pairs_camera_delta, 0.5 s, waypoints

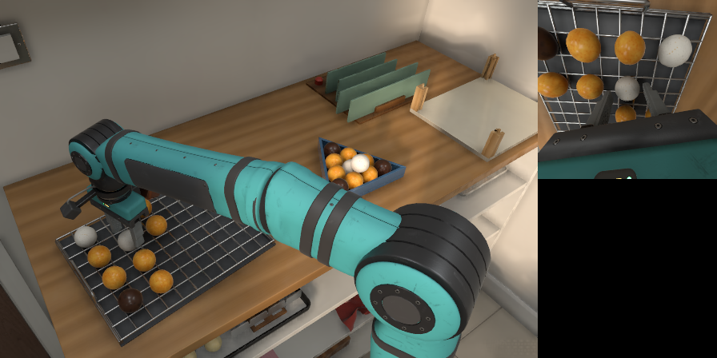R -289 111 926, -2 72 69, -83 -40 38, 53. Camera 781, 2 -73 -69

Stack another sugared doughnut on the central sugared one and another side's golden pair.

position x=+0 y=+13 z=+12 rotation rx=-0.4 ry=-0.1 rz=+0.1 grip=-11
